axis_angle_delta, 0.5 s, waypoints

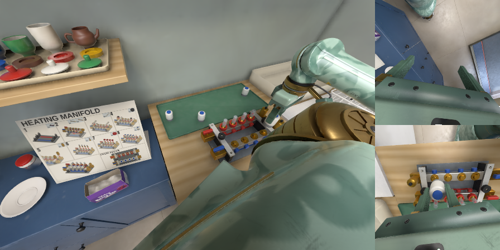R 137 -508 1066, -2 0 -100, 17 99 -1, 36. L 204 463 1123, 1 1 -100, -50 87 0, 110. Base. Head -42 50. Camera 109 -51 1411, 48 -43 -77, -67 -74 0

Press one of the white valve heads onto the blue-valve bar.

right position: -0.6 -0.3 -4.3; rotation: 0.00 0.01 -1.00 0.5; gripper: 3.0
left position: 0.1 0.0 -0.1; rotation: 0.23 0.65 -0.72 0.1
base: 0.0 0.0 0.0
